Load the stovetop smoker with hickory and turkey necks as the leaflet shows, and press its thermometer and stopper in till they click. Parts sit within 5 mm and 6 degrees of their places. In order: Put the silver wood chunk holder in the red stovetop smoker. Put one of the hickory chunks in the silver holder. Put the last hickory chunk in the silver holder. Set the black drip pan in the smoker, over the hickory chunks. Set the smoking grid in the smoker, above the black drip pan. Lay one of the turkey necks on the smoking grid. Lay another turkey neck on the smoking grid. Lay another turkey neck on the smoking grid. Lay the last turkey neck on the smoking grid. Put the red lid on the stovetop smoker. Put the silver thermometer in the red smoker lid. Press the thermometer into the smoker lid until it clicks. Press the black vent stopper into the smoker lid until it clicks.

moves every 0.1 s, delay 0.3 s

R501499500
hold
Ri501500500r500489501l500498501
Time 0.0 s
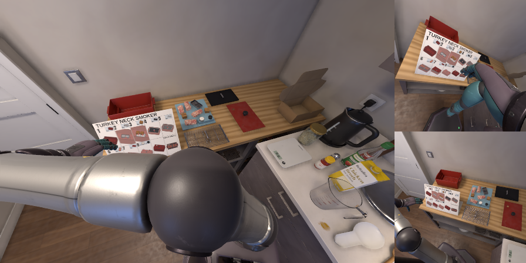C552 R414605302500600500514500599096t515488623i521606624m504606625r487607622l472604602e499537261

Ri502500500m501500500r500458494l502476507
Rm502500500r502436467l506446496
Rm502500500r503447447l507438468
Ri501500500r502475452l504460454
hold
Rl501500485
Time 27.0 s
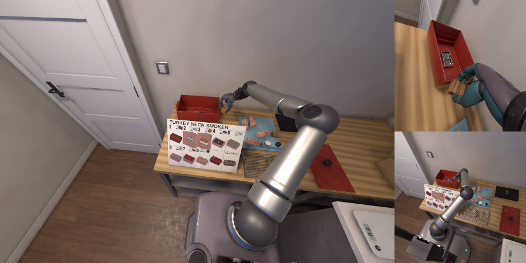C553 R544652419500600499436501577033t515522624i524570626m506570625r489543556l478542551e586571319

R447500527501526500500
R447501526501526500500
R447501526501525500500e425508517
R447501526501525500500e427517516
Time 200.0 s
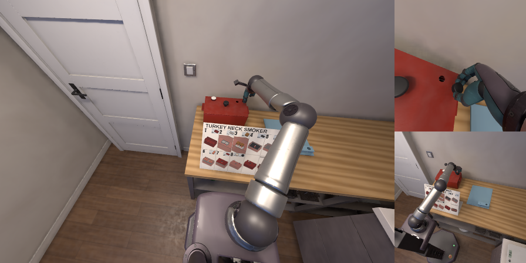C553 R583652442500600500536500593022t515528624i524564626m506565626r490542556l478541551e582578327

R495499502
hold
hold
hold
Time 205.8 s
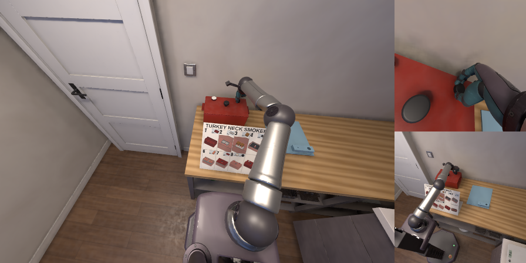C553 R575659448499600500536500593019t511528624i524558625m511566626r490543556l478541551e574587334

Rt502489500i501516500m500512499r500498503l500499503
Rt503491500i500517499m496511499r501497504
R500499499t503494501i498513500m495504500r500498506l501498506
Rt502499500i498504500m495498500l501499503
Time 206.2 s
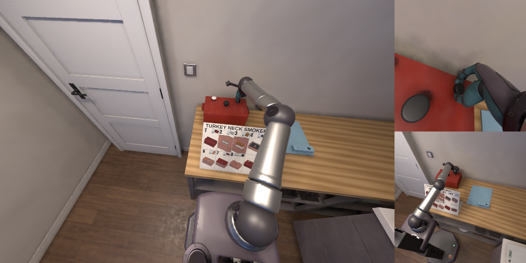C553 R575659448499600500536500593027t511525624i525563625m513570626r490543556l478541551e574587334

Rt501501500i498499501r500500502
Rr500500502l500500502
R501491497r500500502l500500503
R502481495500501500500i500499500l500500502
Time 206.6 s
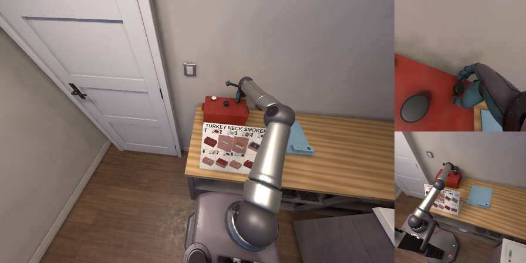C553 R575659448499600500536500593045t515517624i524577625m507577625r490540562l478539556e574587335

R501468485r500500502l501500502
R498460472r500500502
R496457459
R494458449
R494462446e510445456
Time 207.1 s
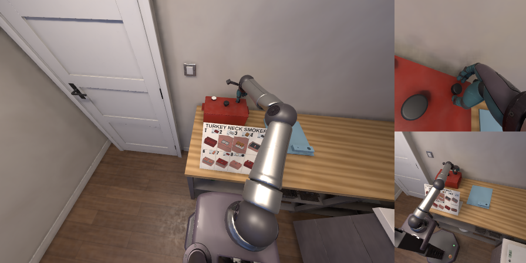C553 R575655447499600500537500593043t515518624i524575626m507576625r490540564l478539558e574584333

R494465447e508451457
R494471454e505461462
R495477463e502470469
R497485475e501481480
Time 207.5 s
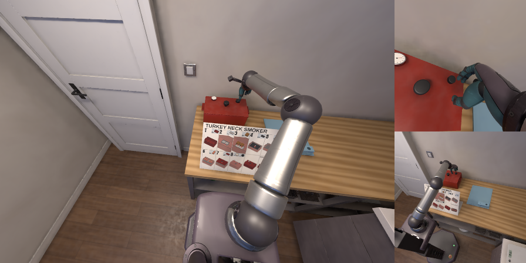C553 R574642434499600500537500593043t515518624i524575626m507576625r490540566l479539559e577566322

Re500490489
R499496493
hold
hold
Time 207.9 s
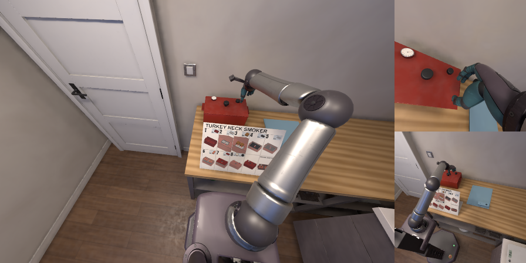C553 R572634422499600500537500593043t515518624i524575626m507576625r490540566l479539559e578555312

hold
hold
hold
hold
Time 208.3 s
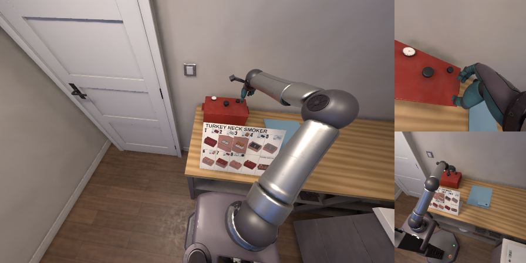C553 R572634421499600500537500593043t515518624i524575626m507576625r490540566l479539559e578554310

hold
hold
hold
hold
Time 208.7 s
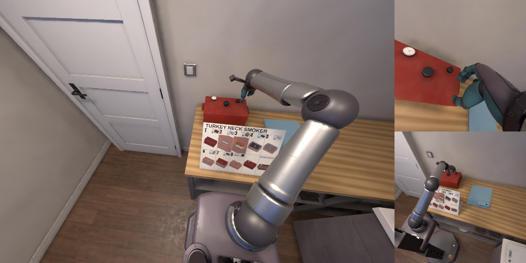C553 R572634421499600500537501593043t515518624i524575626m507576625r490540566l479539559e578554310

hold
hold
hold
hold
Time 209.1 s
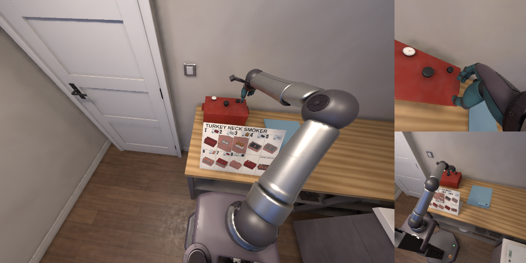C553 R572634421499600500537501593043t515518624i524575626m507576625r490540566l479539559e578554310

done
